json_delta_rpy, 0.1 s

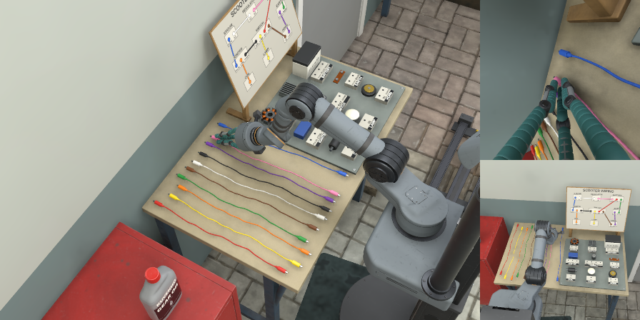R 806 -72 7, 81 -1 -58, -30 -86 -41, 10. Base. Camera 2 911 1653, 34 -46 -82, -85 -52 -6

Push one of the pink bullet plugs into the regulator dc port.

{"arm": {"position": {"x": 0.2, "y": 0.0, "z": -0.4}, "rotation": {"roll": 0.2, "pitch": 0.2, "yaw": 0.0}, "grip": 0.07}}
